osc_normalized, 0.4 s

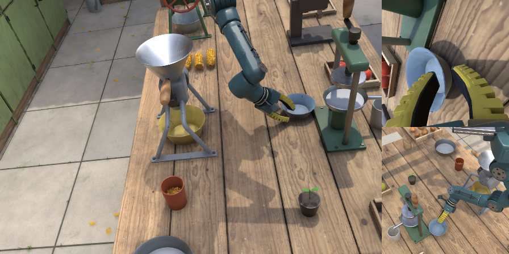R 256 -32 753, 46 51 -73, -5 -80 -59, 25. Base. Camera 722 -925 1653, -55 50 -67, 77 62 -16

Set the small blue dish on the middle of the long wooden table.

[-0.002, 0.014, -0.025, 0.000, 0.000, 0.000, 1.00, 0.000, 0.000, 0.000]
